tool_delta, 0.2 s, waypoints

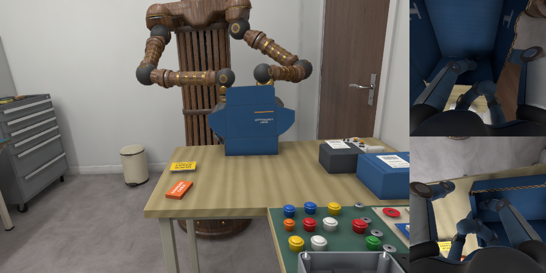R 71 393 1150, -4 100 0, 53 2 -85, 32, tips 0 -80 179, 18 0 179, 1 -28 107, -19 2 179. L 290 381 1144, 16 99 -4, -65 13 75, 29, tips 0 74 180, 21 6 181, 0 25 114, -9 -8 175. Base. Camera 440, -2 31 95, 100 8 0

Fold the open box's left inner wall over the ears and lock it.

R501499509499500500503t500500500i499499500m500504514r504504498 L500501503500499500483t500491498i485492492m500500501r514510491 B500500500
